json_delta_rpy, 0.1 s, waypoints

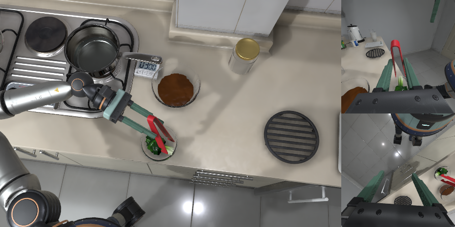R 330 -116 285, 0 0 -100, 0 100 0, 80. L 404 226 194, 39 -89 -22, -91 -42 8, 29. Camera 305 39 976, 19 24 -95, 79 -62 0

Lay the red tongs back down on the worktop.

{"right": {"position": {"x": 0.5, "y": -0.7, "z": -0.1}}, "left": {"position": {"x": 15.5, "y": -24.0, "z": 33.4}, "rotation": {"roll": 15.0, "pitch": -2.1, "yaw": -1.1}, "grip": 0.36}}
